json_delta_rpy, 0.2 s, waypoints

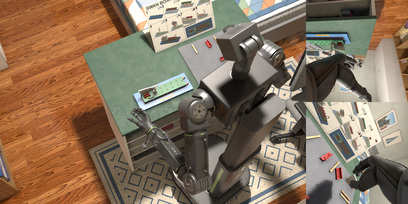R 435 -416 136, 9 -35 -93, 97 -19 16, 18, tips 13 24 104, 19 54 105, 6 55 105, -8 34 56, -18 33 50. L 340 343 227, 88 38 28, -46 52 72, 81, tips 13 10 103, 18 -89 104, 3 -90 105, -11 -90 102, -24 -88 86. Base. Camera -339 678 1866, 37 -25 -90, -61 -79 -3

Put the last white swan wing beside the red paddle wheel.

{"right": {"position": {"x": 0.5, "y": 2.0, "z": 0.8}, "rotation": {"roll": -0.3, "pitch": -0.1, "yaw": -0.2}, "grip": 0.24, "thumb": {"thumb_x": 0.0, "thumb_y": -0.8, "thumb_z": 0.0}, "index": {"index_x": 0.0, "index_y": -0.1, "index_z": 0.0}, "middle": {"middle_x": 0.0, "middle_y": -0.5, "middle_z": 0.0}, "ring": {"ring_x": -0.1, "ring_y": -0.2, "ring_z": -0.6}, "little": {"little_x": -0.7, "little_y": 0.1, "little_z": -0.6}}, "left": {"position": {"x": 0.5, "y": 2.3, "z": -1.0}, "rotation": {"roll": -0.4, "pitch": -0.4, "yaw": -0.3}, "thumb": {"thumb_x": 0.0, "thumb_y": -0.1, "thumb_z": 0.0}, "index": {"index_x": 0.0, "index_y": 0.1, "index_z": 0.0}, "middle": {"middle_x": 0.0, "middle_y": 0.1, "middle_z": 0.0}, "little": {"little_x": 0.0, "little_y": 0.1, "little_z": 0.0}}}
